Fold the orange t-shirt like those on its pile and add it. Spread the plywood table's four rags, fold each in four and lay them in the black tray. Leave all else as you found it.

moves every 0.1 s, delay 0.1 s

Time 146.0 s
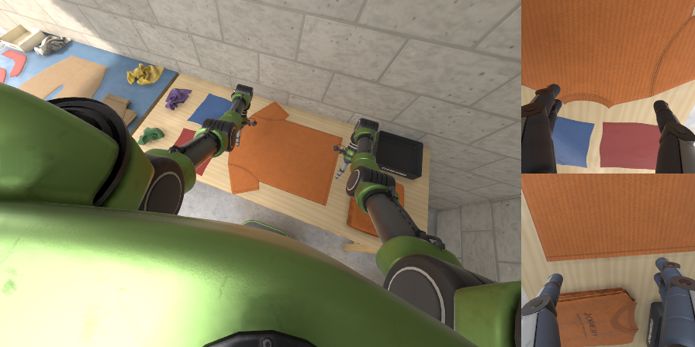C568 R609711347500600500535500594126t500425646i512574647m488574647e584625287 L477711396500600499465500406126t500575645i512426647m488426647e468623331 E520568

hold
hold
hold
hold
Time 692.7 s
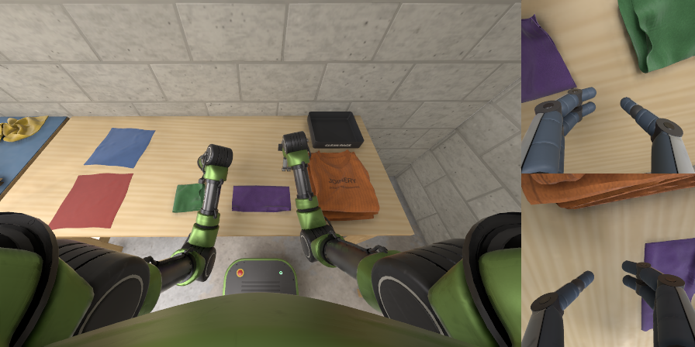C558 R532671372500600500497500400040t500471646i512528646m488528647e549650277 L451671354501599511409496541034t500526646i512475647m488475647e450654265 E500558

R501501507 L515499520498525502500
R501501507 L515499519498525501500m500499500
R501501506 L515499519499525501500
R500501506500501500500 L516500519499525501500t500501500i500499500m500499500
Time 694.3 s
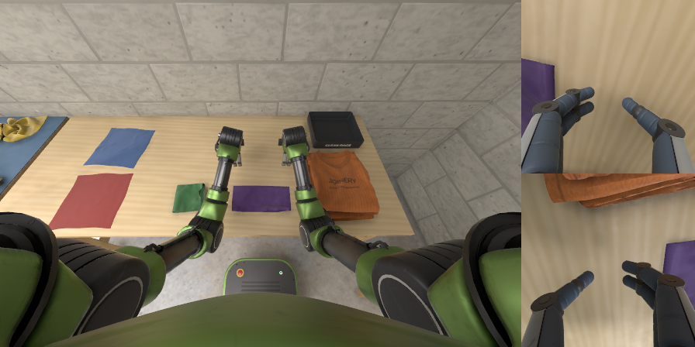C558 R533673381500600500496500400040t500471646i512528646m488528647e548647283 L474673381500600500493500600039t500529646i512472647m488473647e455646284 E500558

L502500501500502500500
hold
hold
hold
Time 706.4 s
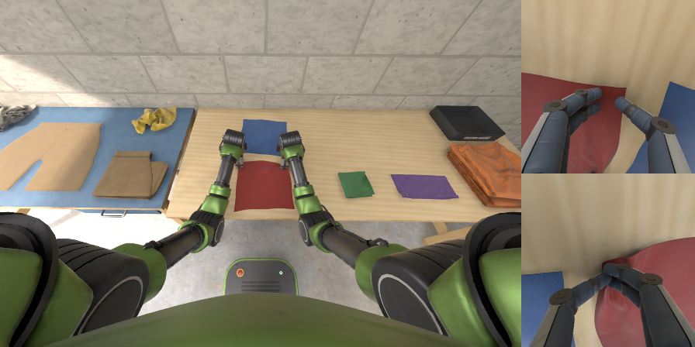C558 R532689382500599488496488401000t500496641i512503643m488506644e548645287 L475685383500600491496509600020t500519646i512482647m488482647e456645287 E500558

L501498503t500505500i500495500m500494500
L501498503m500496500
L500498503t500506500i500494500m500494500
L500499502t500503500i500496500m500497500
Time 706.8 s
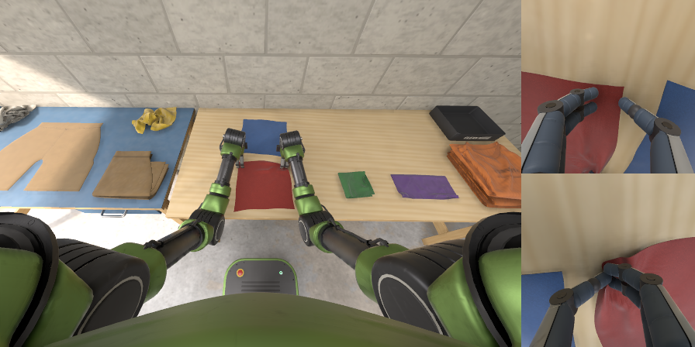C558 R532689382500599488496488401000t500496641i512503643m488506644e548645287 L475685384500600491496509600030t500524646i512477647m488477647e456644288 E500558

L500499502t500504500i500496500m500496500
hold
hold
hold
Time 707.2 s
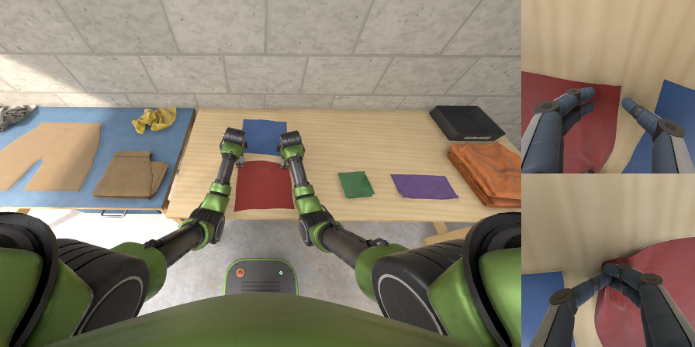C558 R532689382500599488496488401000t500496641i512503643m488506644e548645287 L475685385500600491496509600039t500529646i512473647m488473647e456644289 E500558

hold
L502503500
L504506501
L504509501
L503509500
L502507499
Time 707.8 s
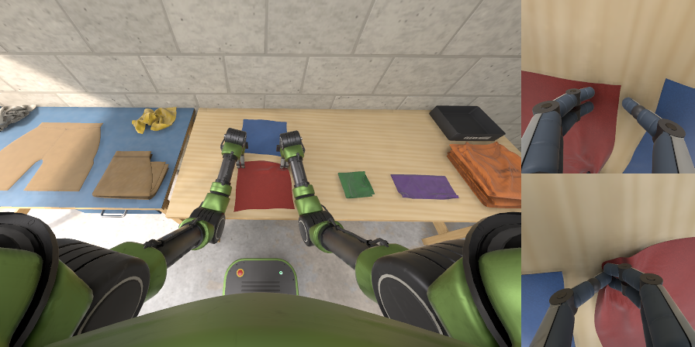C558 R532689382500599488496488401000t500496641i512503643m488506644e548645287 L476687385500600491496509600039t500529646i512473647m488472647e457644289 E500558

hold
L501504498
hold
Lt500502501
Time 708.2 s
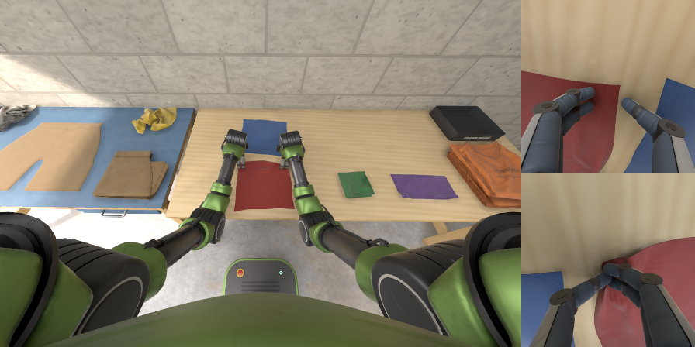C558 R532689382500599488496488401000t500496641i512503643m488506644e548645287 L477688386500600492496508600038t500528645i512473647m488472647e457644290 E500558

hold
Lt500501501i500501500m500501500
Lt500500501
L501504497500500500500
Lt500496499i500505499m500505499
L501504496499501500500t500490497i500509498m500509498
Lt500482494i500514496m500514496
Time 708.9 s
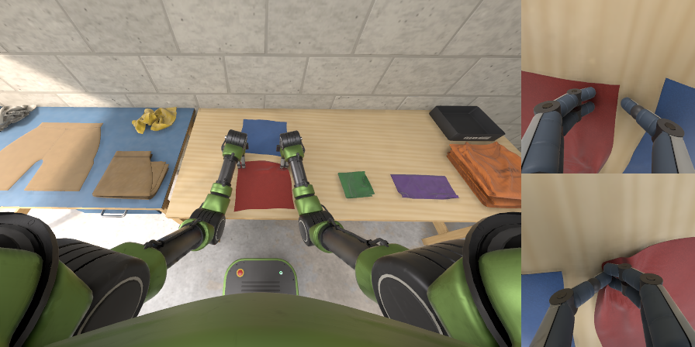C558 R532689382500599488496488401000t500496641i512503643m488507644e548645287 L477688386500600493496507600034t500526645i512475647m488475646e457644289 E500558

L500503496498501500500t500482494i500514496m500514496
L500501497498500500500t500486495i500512496m500512496
Lt500496500i500505499m500505499
L500499498t500504504i500499502m500499502
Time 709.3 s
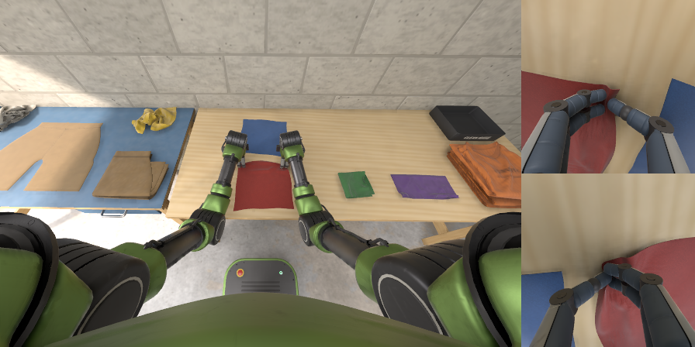C558 R532689382500599488496488401000t500497641i512503643m488507645e548645287 L477689385500600491497509600000t500507639i512491642m488491642e457644289 E500558

L500499498499500500500m500497503
L500499498498500500500t500505503i500497502m500497502
L500500498t500503502m500499501
L500501498498500500500t500503502i500499501m500499501
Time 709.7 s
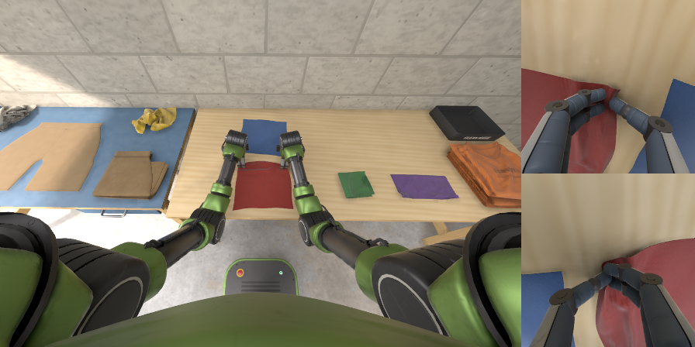C558 R532689382500599488496488401000t500496641i512503643m488506645e548645287 L477688384500599490496510599006t500511642i512488645m488488645e457644289 E500558

Lt500504502i500499501
Li500499501m500499501
Lt500504502i500499501m500499501
Lt500503501
L500502498t500499500i500503499m500503499
Lt500496499i500506498m500507498
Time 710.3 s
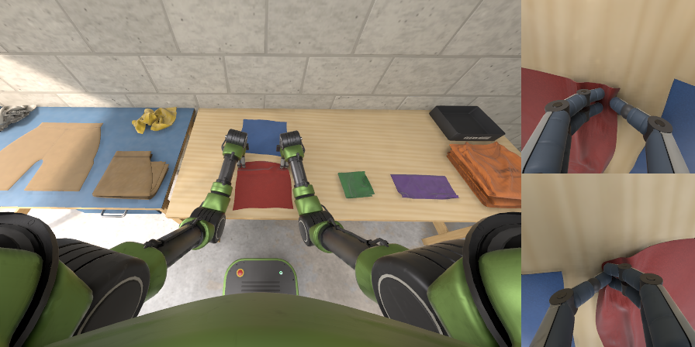C558 R532689382500599488496488401000t500496641i512503643m488507645e548645287 L477688384500599489496511599008t500511643i512487646m488486646e457644290 E500558

L500502497t500490496i500511496m500511496
Lt500485493i500514494m500513494
L500501497t500485493i500513495m500512495
Lt500488494i500511496m500510496
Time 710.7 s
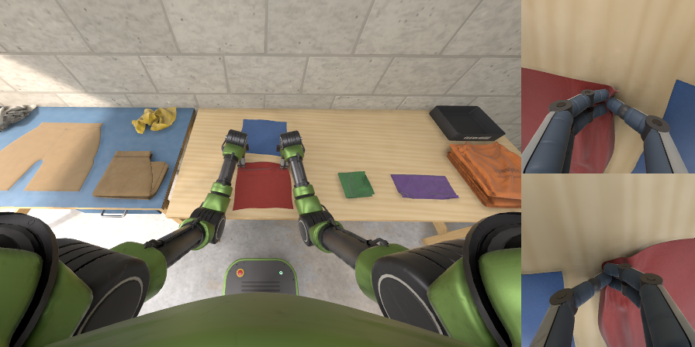C558 R532689382500599488496488401000t500497641i512503643m488507645e548645287 L477689384500599488496512599000t500506641i512493644m488493644e457644289 E500558

Lt500486493i500512495m500512495
L500501497t500485492i500513494m500513494
hold
L500501497
hold
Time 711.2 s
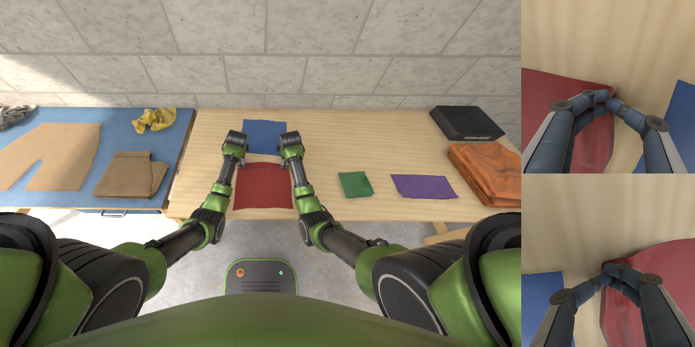C558 R532689382500599488496488401000t500497641i512503643m488507645e548645287 L477689383500599489496511599000t500506641i512493644m488494644e457644289 E500558

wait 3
R500496497502500500500 L500497496501500500500
R500491494504500500500 L499492492503500500500
R500484489506500500500i500489495 L500485488505500500500
R500479484508500500500t500515492 L500479483508500500500
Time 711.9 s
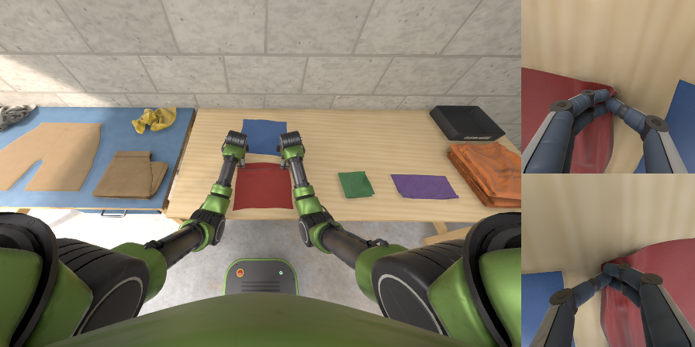C558 R532688381500599489496489401000t500497641i512503643m488507645e548646285 L477688382500599489496511599000t500506641i512493644m488494644e456645287 E500558

R500476481509500500500 L500476479509500500500
R501477478510500500500 L500476477510500500500t500485492
R500478477511500500500i500489494 L500477476511500500500
R500480475512500500500t500515491 L500479475512500500500
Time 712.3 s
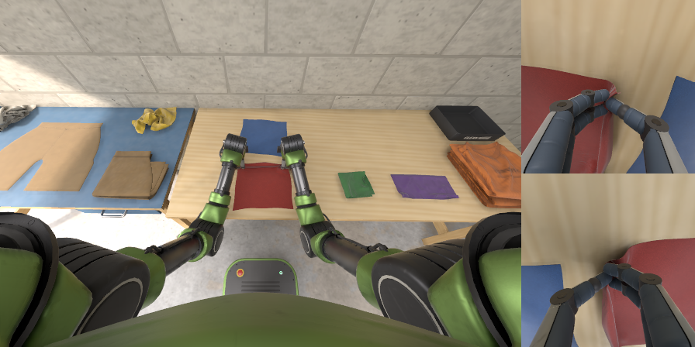C558 R532681376500600498496498400000t500497641i512502644m488507645e549649278 L477682377500600498496502600000t500506641i512493644m488494644e455648280 E500558

R500481474512500500500 L500481473512500500500
R501483473512500500500 L500483471512500500500
R501486471513500500500 L500486470513500500500
R501489470513500500500 L500489469513500500500
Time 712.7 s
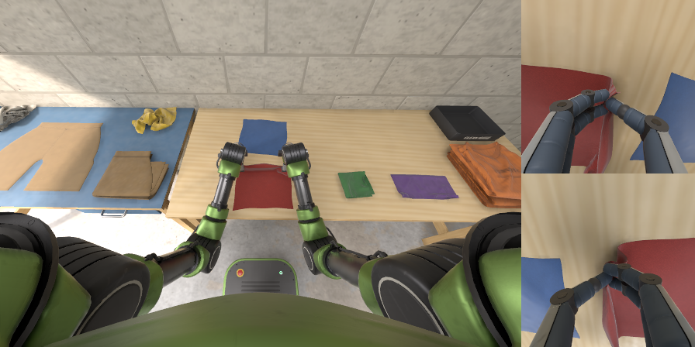C558 R532675368500599513496513401000t500497641i512502644m488507645e551654263 L477675368500599513496487599000t500506641i512493644m488494644e452653265 E500558

R500491469513500500500 L500491468513500500500
R501493469513500500500 L499493467513500500500
R500496469513500500500 L500496467513500500500
R501500469512500500500 L500499467512500500500
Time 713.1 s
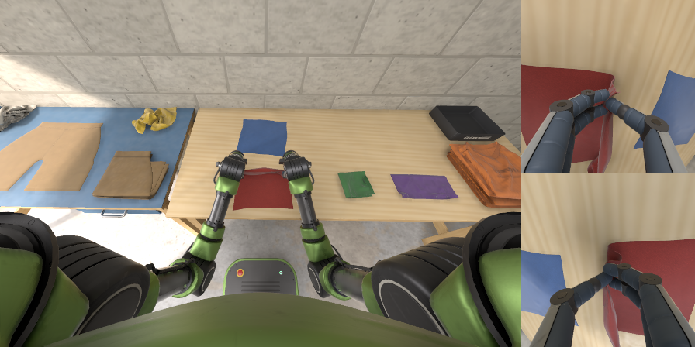C558 R532672360500597526496525403000t500497641i512502644m488507645e554655252 L477672360500597526496475597000t500506641i512493644m488494644e449655254 E500558

R501503469512500500500 L500503467512500500500
R501507469511499500500 L500507468511500500500
R500510470511499500500 L500510469511500500500
R500512471510500499500 L500512469510500500500
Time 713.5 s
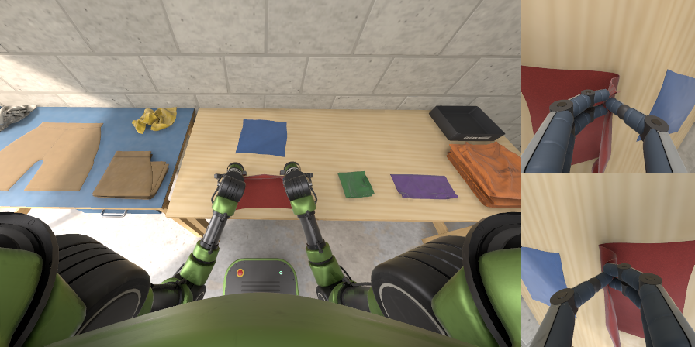C558 R532673351500592538496538408000t500497641i512502644m488507645e559655237 L477673351500592538496462592000t500505641i512493644m488494644e443655239 E500558

R500514472509500500500 L500515470509500500500
R500516473508500500500 L500517472508501500500
R501518475507500500500 L500519474507501500500
R501520477506500500500 L500520476506500500500i500514494
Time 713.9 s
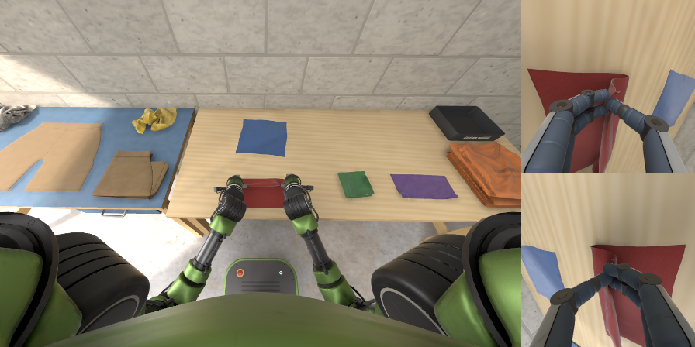C558 R532677343500588547496547412000t500497641i512502643m488507645e565653224 L477677342500588547496453588000t500505641i512493644m488494644e435653227 E500558

R501519481505500500500 L500518479505500500500
R500516485 L500515484
R500510491502499500500 L500510490502500500500
R500505495
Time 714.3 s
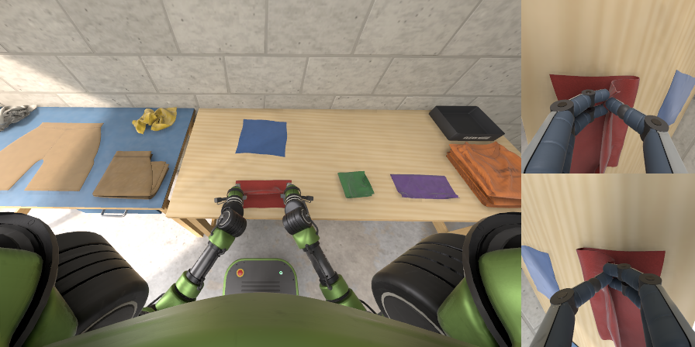C558 R532683337500585553496552415000t500497641i512502643m488507645e571650216 L477683335500585553497447585000t500506641i512493644m488494644e428651220 E500558

hold
hold
hold
hold
hold
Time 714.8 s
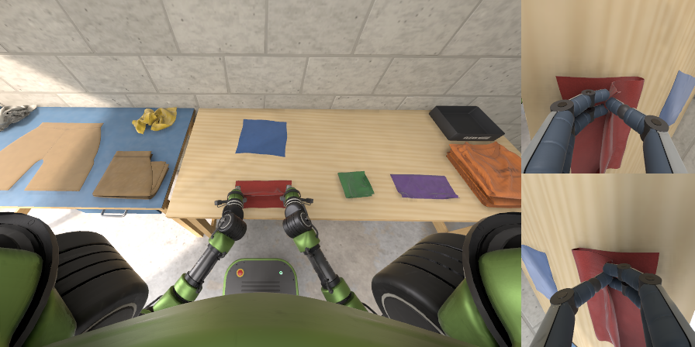C558 R532684336500585553497553415000t500497641i512502643m488507645e572649215 L477684334500585553496447585000t500506641i512493644m488494644e427650220 E500558

R501500500
R501500500500501500500
hold
R501500500
L499500499
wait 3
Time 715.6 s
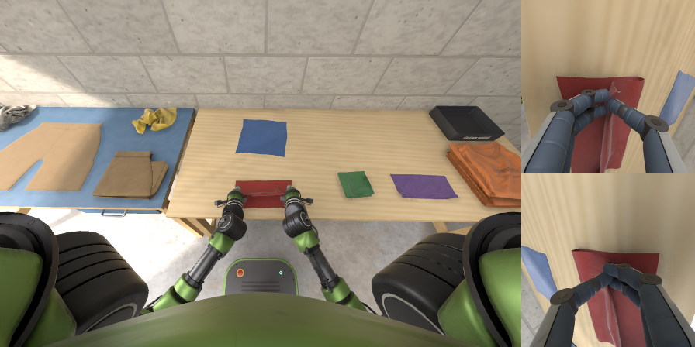C558 R532684336500585553496553415000t500497641i512502643m488507645e572650215 L477684334500585553496447585000t500506641i512493644m488494644e427650220 E500558

R501500498 L500500497
R501500496501500500500 L499500495
R501501493 L499501491501500500500
R501501491 L498501488
R501501489501500500500 L498501486502500500500
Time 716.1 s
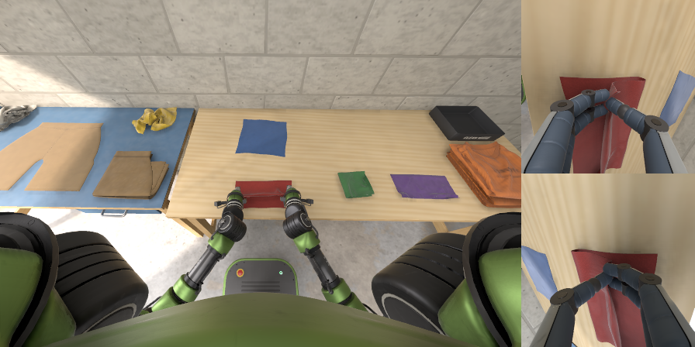C558 R533684335500585553496553415000t500497641i512502643m488507645e572649214 L477684333500585553496447585000t500506641i512493644m488494644e426650219 E500558

R501501489502500500500 L497501485
R501501488 L497502484502500500500
R502502488t500513493i500491495m500486493 L498502484
R502501489499500500500t500508497i500495498m500490496 L498502486499500500500i500513494
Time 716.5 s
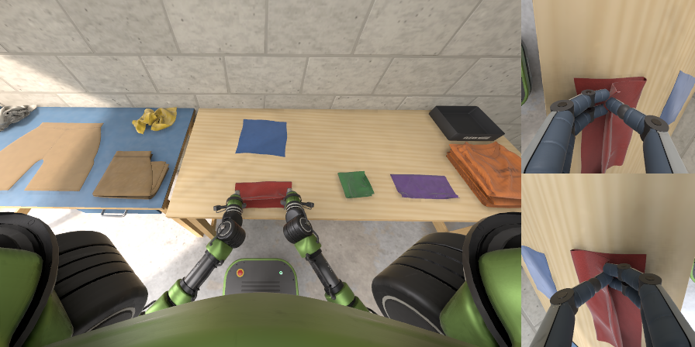C558 R533685332500584555496555416000t500497641i512502643m488507645e575648212 L476685329500584555496445584000t500506641i512493644m488494644e422648217 E500558

R502500491496500500500t500506498i500496499m500491497 L498501488496500501500t500487494i500511495m500511496
R501500493494500500500t500503499i500499500m500494498 L498500491494500501500t500491496i500508497m500508497
R501500495493500499500t500495502i500506501m500501500 L498500494493500500500t500493497i500507497m500506497
R501500496492500499500t500489503i500510502m500506501 L499499496492499500500t500496499i500504499m500503499
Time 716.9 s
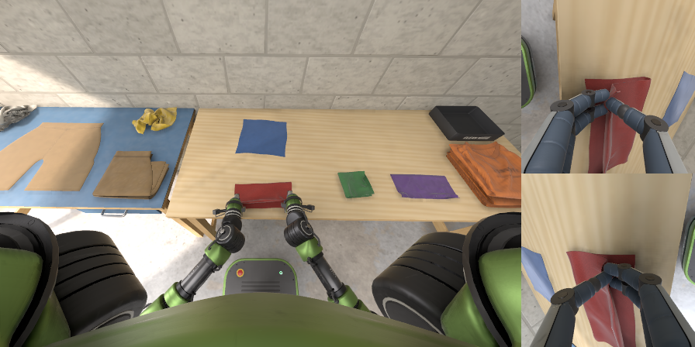C558 R533685329500585552496552415000t500497642i512503644m488508646e576647211 L476685325500585553497447585000t500506642i512493644m488494644e420647216 E500558

R501499496491500500500t500489504 L499500496490499500500t500505502i500496501m500496501
R500499496489500500500t500489502i500509501m500507500 L500499495488500500500t500511503i500492502m500491502
R499499495486500500500t500494501i500506501m500505500 L501500495486500500500t500511503i500491502m500491502
R500501494484500500500t500495500i500506500m500505500 L501500494484500500500t500510502i500491501m500491501
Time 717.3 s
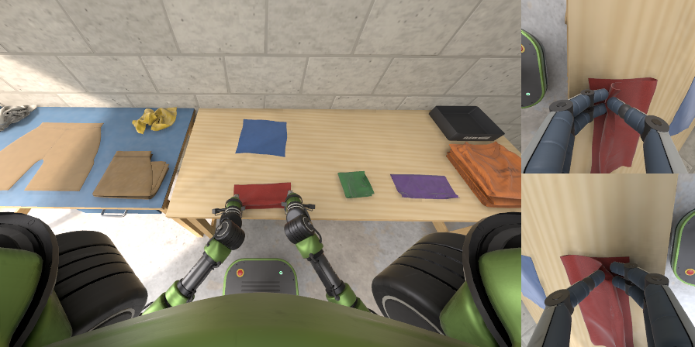C558 R533685328500590544497544410011t500485646i512513646m488513647e575648212 L476685324500590544496456590002t500510643i512490645m488490645e422648217 E500558

R500501492483500500500t500497500i500505500m500504500 L500502492483500500500
R499501490481500500500t500497500i500504500m500504500 L500501491481500500500t500505500i500495500m500495500
R499502489479500500500t500497500i500504500m500504500 L500502489479500500500t500504500i500496500m500496500
R499501488478500500500 L501501488479501500500
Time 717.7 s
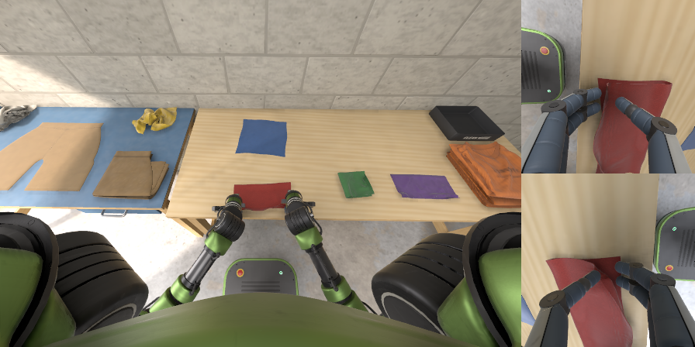C558 R533686325500596528496528404022t500480646i512519646m488519646e570650216 L476686321500596527496473596021t500520645i512482646m488482646e427650219 E500558

R499501487479499500500 L501501487479501500500
R500500486483499500500t500499500 L501500486483501499500
R500500485486499500500 L500499486486500500500
R500499485489500500500 L500499485489500500500
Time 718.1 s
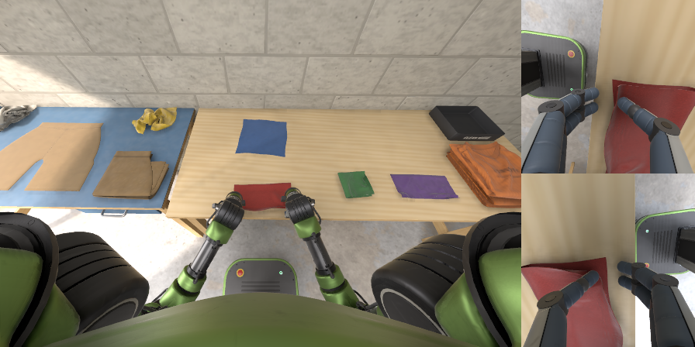C558 R533687321500600506497506400026t500478646i512521646m488521646e566653223 L476687317500600506497494600026t500522645i512479646m488479646e433652224 E500558

R500499485491500500500 L500499485491500500500
R500498485493500500500 L500499485493500500500
R500497485 L500497485
R500495486 L500495486
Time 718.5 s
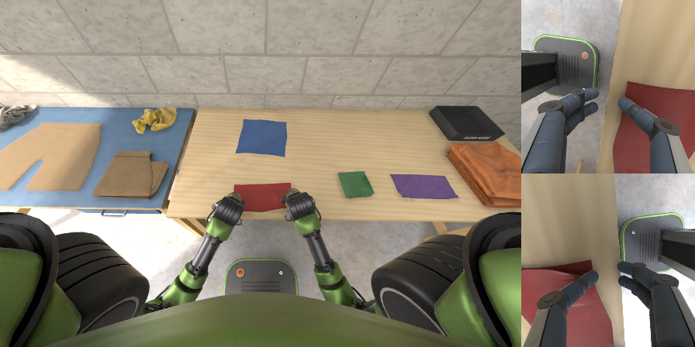C558 R533686315500600494497494400027t500478646i512521646m488521647e565653224 L476686311500600494497506600027t500522645i512479646m488479646e434653226 E500558

R500492487500500500500 L500492487500500500500
R500489490 L500489490
R500487493 L500487492501500500500
R500486495501500500500 L500486495
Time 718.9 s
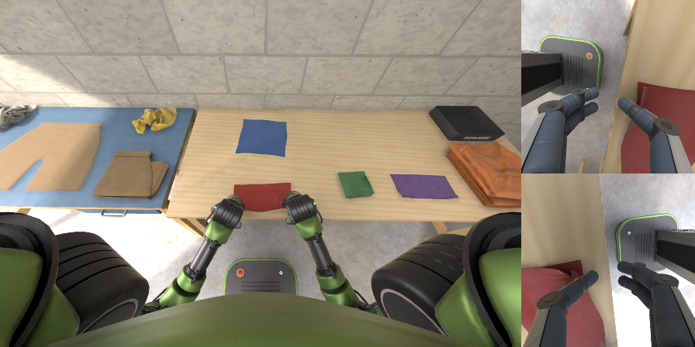C558 R533684312500600494497494400027t500478646i512521646m488521647e566653223 L476684308500600494497506600027t500522645i512479646m488479646e432652224 E500558

R500486497 L500486497501500500500
R500487498 L500487498
R500489498 L500489498
hold
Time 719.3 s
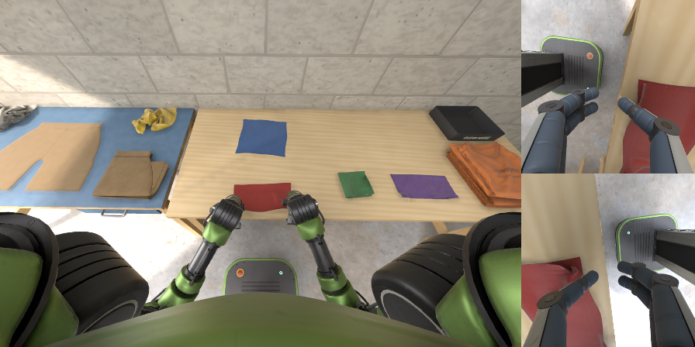C558 R533680311500600494497494400027t500478646i512521646m488521647e566653223 L476680307500600495497505600027t500522645i512479646m488479646e432652224 E500558

hold
hold
hold
hold
hold
